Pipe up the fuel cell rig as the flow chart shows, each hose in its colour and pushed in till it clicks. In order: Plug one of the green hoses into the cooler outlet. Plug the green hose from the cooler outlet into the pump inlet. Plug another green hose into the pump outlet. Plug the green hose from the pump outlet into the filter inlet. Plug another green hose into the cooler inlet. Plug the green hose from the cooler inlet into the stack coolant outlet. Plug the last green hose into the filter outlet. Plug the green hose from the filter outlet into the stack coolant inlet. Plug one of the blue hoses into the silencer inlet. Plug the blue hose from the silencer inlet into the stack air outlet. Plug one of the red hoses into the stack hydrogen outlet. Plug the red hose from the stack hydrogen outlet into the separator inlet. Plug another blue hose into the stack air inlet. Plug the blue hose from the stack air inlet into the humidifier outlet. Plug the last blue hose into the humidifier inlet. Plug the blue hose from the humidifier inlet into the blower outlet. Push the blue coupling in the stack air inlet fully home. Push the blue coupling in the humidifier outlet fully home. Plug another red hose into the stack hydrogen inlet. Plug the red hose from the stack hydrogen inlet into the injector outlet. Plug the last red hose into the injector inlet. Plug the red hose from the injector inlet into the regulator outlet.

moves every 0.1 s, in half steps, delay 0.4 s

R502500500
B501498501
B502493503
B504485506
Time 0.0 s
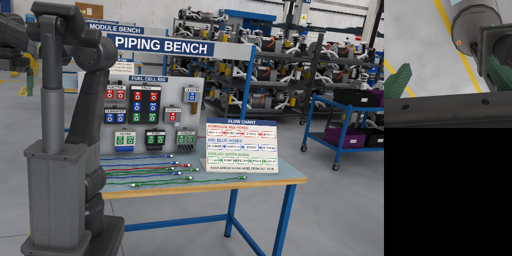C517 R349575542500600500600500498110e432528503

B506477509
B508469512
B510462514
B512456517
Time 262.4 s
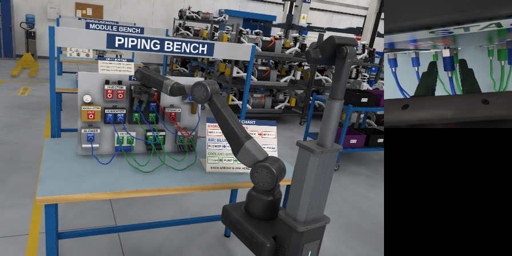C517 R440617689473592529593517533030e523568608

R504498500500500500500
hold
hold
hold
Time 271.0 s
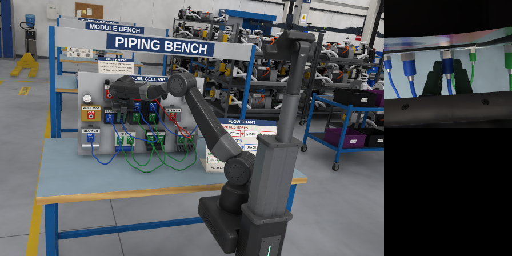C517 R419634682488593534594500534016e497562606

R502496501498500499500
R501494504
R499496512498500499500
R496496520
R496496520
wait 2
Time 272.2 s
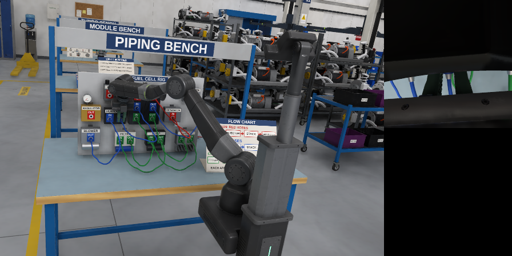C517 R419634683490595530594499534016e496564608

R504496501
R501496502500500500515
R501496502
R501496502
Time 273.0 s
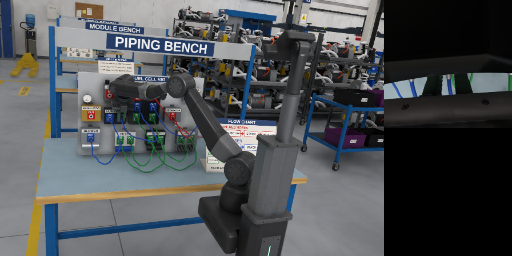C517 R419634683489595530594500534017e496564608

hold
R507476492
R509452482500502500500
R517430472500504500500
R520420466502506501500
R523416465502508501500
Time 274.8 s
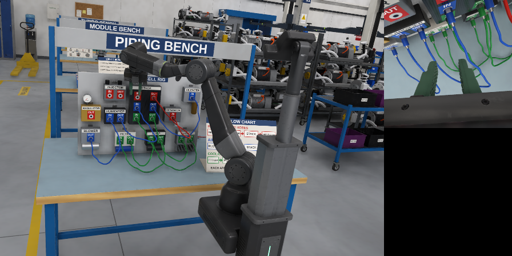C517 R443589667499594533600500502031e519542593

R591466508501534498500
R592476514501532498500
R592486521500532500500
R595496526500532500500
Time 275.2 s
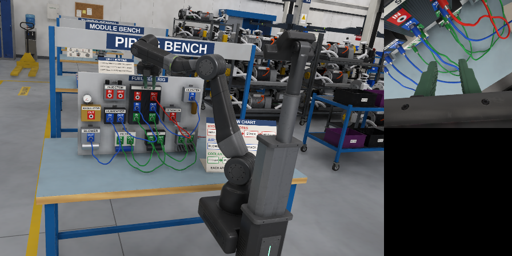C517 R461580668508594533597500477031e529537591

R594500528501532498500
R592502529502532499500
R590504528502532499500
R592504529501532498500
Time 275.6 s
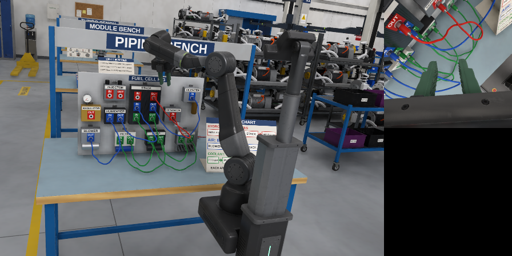C517 R480576672516594531589500454031e537534590

R592502529500532500500
R590502528500530500500
R590502527501530498500
R590504527501532498500
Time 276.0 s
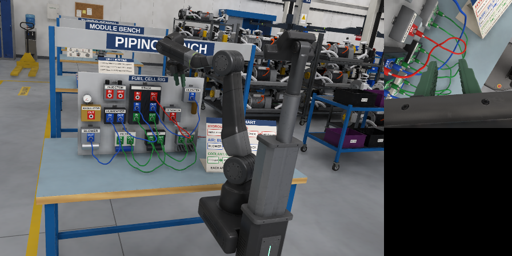C517 R499577678523594527576500434031e543532591

R590504528501532498500
R590504528501530498500
R590502528501530498500
R590502527501530498500
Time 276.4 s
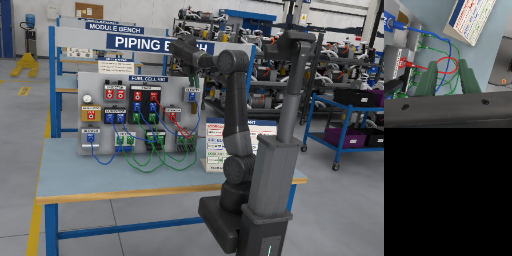C517 R518577684529594521559500419031e547532594

R588504526502532499500
R588504526502532499500
R588502528501530498500
R588502528501530498500
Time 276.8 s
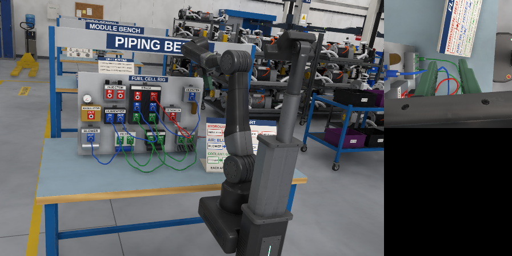C517 R537578691533593513539499408031e551533598

R588504528501530498500
R588504526500530500500
R588502526500530500500
R586502525501530498500
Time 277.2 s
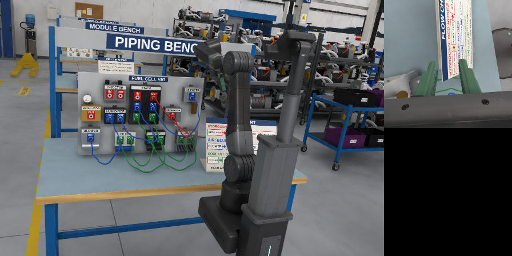C517 R556579697536593506517500401031e554535605

R584502525501530498500
R581504524501530498500
R573502521501526498500
R545500511501514498500
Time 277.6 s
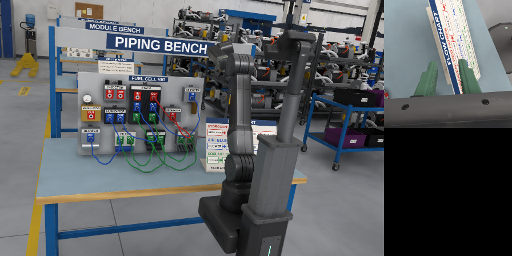C517 R575580703537593497494500400031e558538615

hold
R499498496
hold
hold
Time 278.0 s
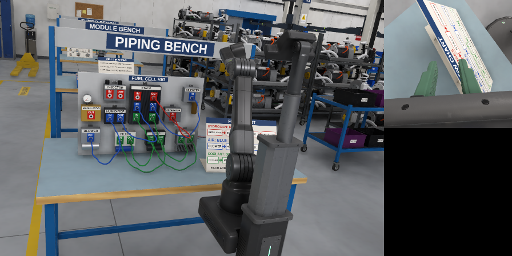C517 R591581709536593490474500403031e562543624

hold
R497498497
hold
R497498497
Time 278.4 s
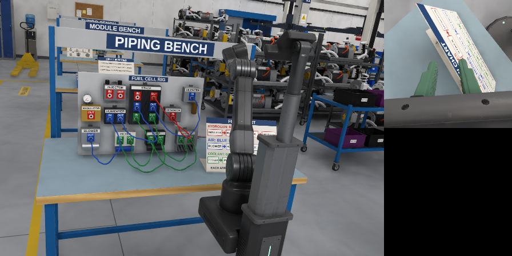C517 R591581709536593490474500403031e562543624

R499498498500502500500
hold
R499498498500500500500
B500499501
B498496502
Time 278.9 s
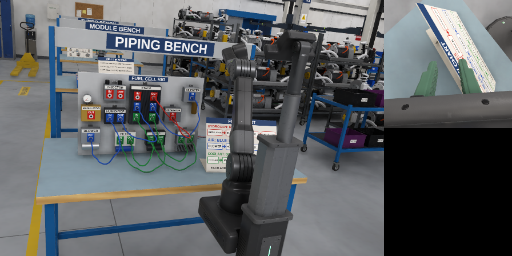C517 R591581709537593490474500403031e562543624

B496491504
B494485507
B493480510
B491476512
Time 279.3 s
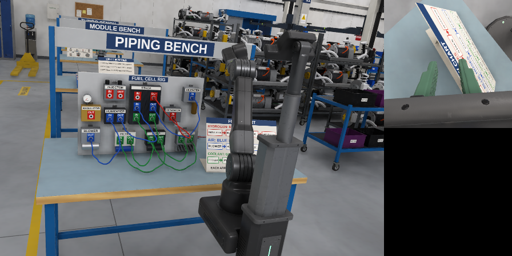C517 R591581709537593490474500404031e563543625

B490472515
B488467517
B486462519
B484458521
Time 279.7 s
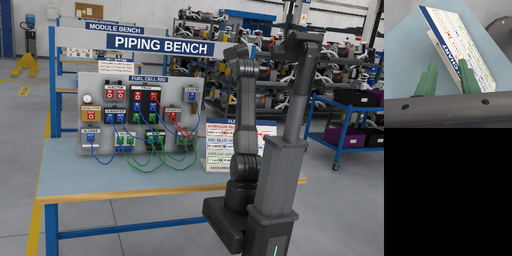C517 R594581709537593491476500403031e569543624

B483454523
B482450525
B481447527
B480444529
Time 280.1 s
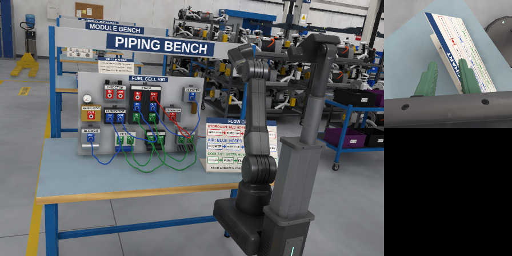C517 R602581710537593493481500402031e582543624

B479441530
B478437531
B478435533
B477433534
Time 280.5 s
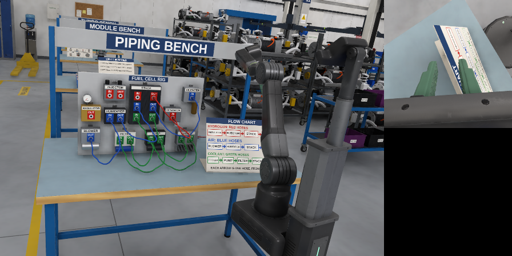C517 R613581712538593496489500401031e600543625

B476432535
B475430535
R502498497 B475429536
B475428536
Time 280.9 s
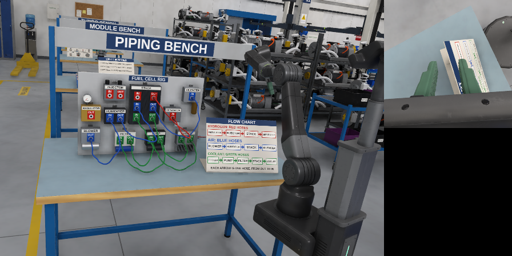C517 R626581716538593499498500400031e622543628

B475428536
B475428536
B475428536
B475429536
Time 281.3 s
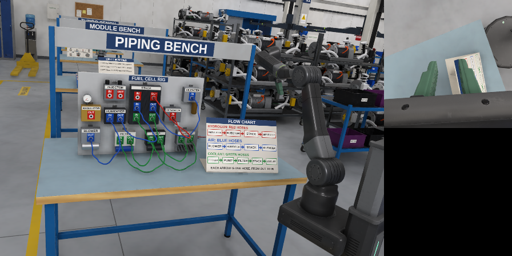C517 R641581722538593503509500400031e646543634

B476430536
B476432535
B476433534
B477435532
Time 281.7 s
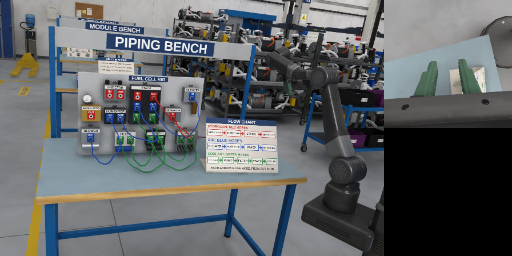C517 R655581730537593507519500402031e670543643

B478438531
B479441530
B480443529
B481446527
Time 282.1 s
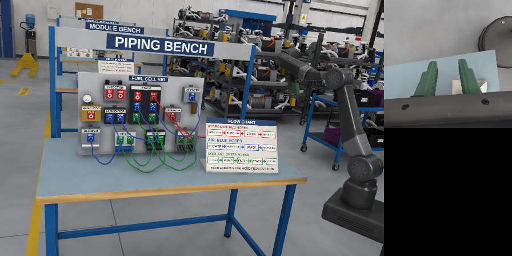C517 R667581738536593511529500404031e690543653

B482450525
B483454524
B485458522
B486462519
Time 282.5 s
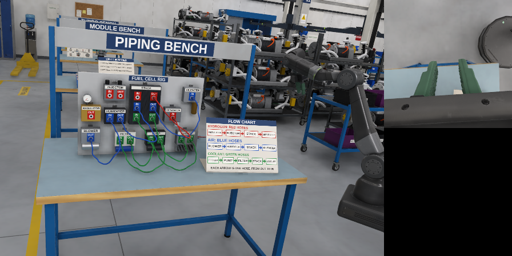C517 R677581747535593514538500407031e707543664

B488467517
B489471515
B491476512
B493481510
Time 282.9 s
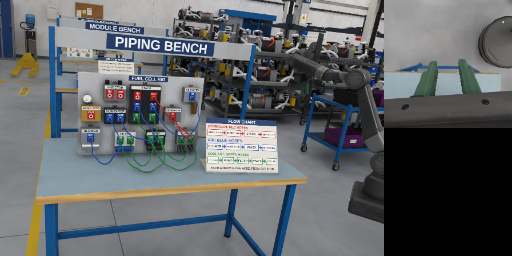C517 R684581754534593516544500410031e720543672

B495486507
B496490505
hold
B501496503
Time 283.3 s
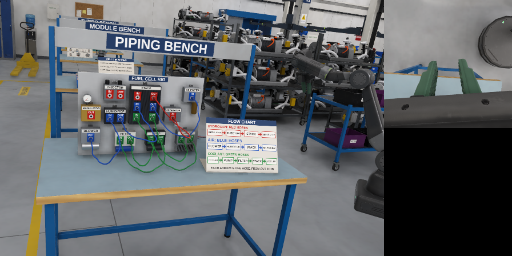C517 R689581758533593518547500412031e726543678

B504492509
B508483518
B512475527
B516467535
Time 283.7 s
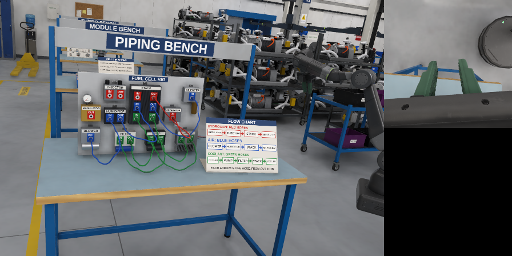C517 R690581760533593518549500413031e728543679

B520461542
B524455548
B527450554
B529445560
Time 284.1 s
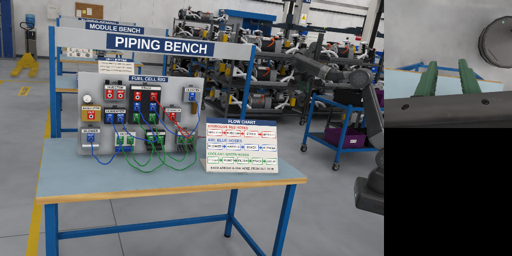C517 R682581762532593520554500416031e725543686

B531442564
B532439566
B533438568
B534437569
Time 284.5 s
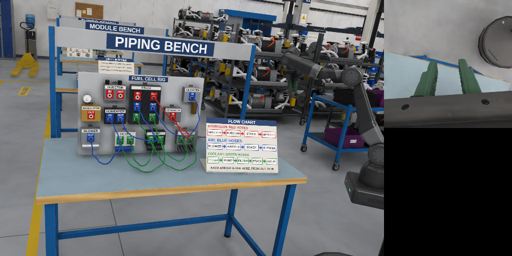C517 R663581768529593525566500425031e716543700

B534438568
B533439566
B532442564
B529445560
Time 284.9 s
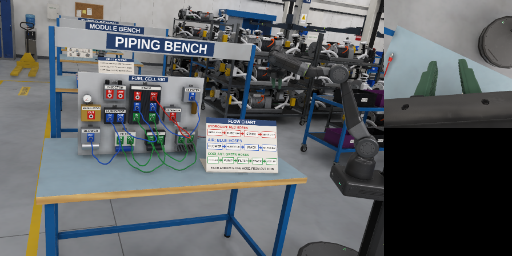C517 R637581771523593530579500439031e702543714

B526449555
B523455549
B521461543
B517467535
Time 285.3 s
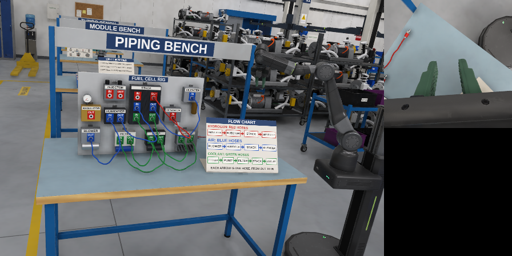C517 R611581769517593534590500456031e687543726

B512474527
B508483519
B504491510
hold
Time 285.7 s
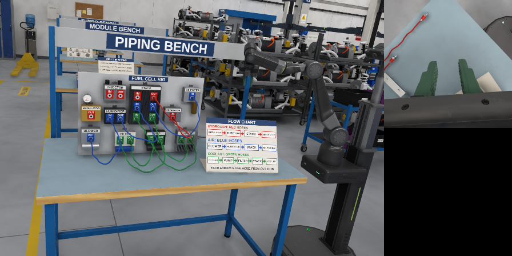C517 R593581764512593536595500469031e675543732

hold
hold
hold
R499528518500506500503
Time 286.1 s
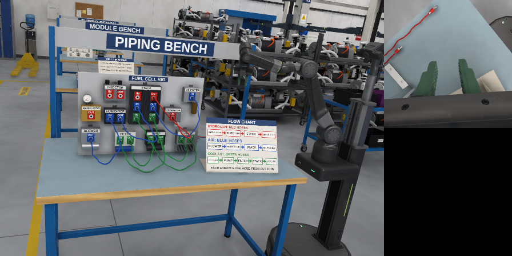C517 R587581762510593536596500473031e672543733

R498556537501512502500
R495578553501518502500
R494586557501520502500
R493594560499520502500
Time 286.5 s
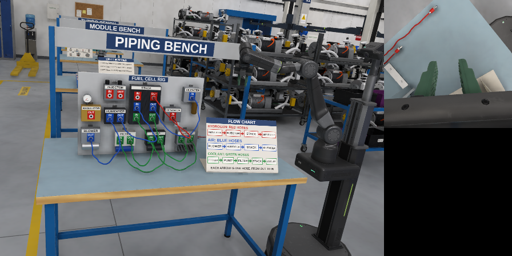C517 R587582762510593536596500473031e671543734

R491592560500522500500
R490590562502522501500
R490592562502522501500
R493590560500522500500
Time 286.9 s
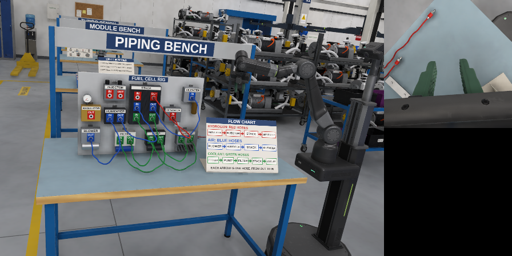C517 R586599774514592535592501460034e667546738

R493590560500522500500
R491590560500522500500
R491590560500522500500
R491590560500522500500
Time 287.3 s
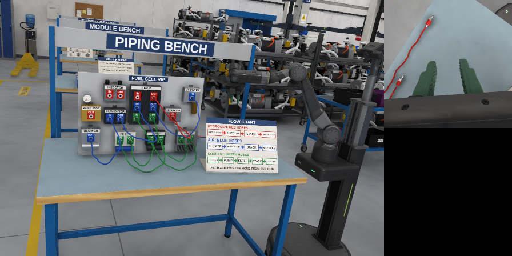C517 R583619787520592533584501446034e658553745

R491592560502522501500
R493590560502522501500
R493590560500522500500
R492584558500520500500
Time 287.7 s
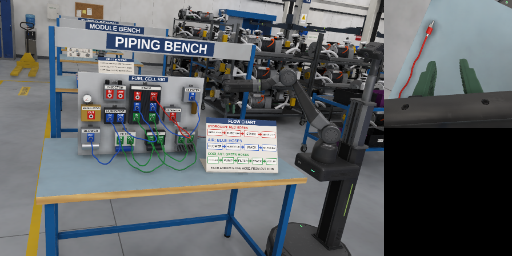C517 R581639800526592529574500432034e648564753

R493578554500518500500
R495564538500514500500
R498550520499508502500
R500526506
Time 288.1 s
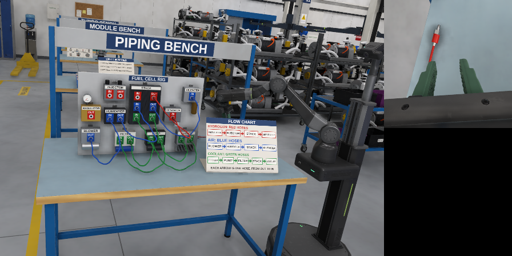C517 R579659814531592524561500421034e639579763

R503508503
R502498501502500501500
hold
hold
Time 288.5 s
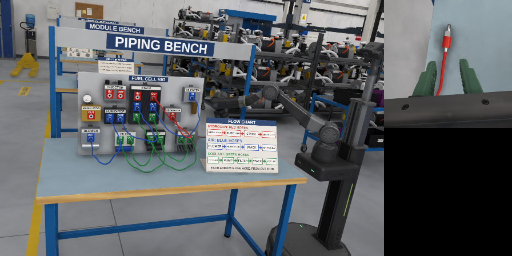C517 R577672821533592521554499416034e635588767

hold
hold
R518510509500504500500
R534522520498510499500
